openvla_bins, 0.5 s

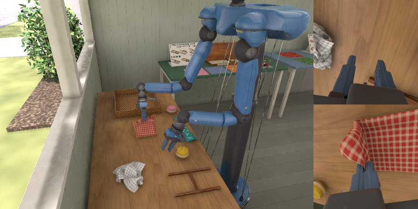R -89 102 1521, 10 99 13, -21 -10 97, 3. L 56 255 1246, -40 85 35, 89 27 37, 34. Base. Camera 929, -2 -88 -48

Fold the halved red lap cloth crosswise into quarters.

123 127 159 114 129 126 10 128 128 128 128 128 128 92 128 128 128
